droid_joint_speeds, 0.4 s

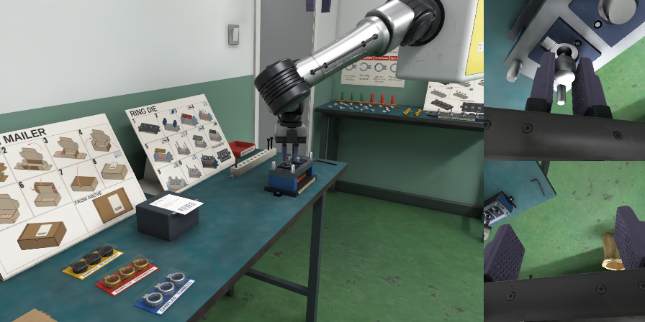R joints 123 24 -108 69 119 -98 42, 598 -170 1393, 0 0 -100, 0 -100 0, 94. L joints 32 64 -68 125 53 -79 16, 332 303 910, 0 1 -100, -69 -73 0, 21. Torso joints 462. Base. Camera -418 1217 1271, 69 -65 -31, -68 -73 0

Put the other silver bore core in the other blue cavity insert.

[0.00, 0.00, 0.00, 0.00, 0.00, 0.00, 0.00, 0.00, -0.05, -0.04, -0.03, -0.08, -0.06, 0.06, -0.02, 1.00, 0.000, 0.000, 0.000, 0.000]
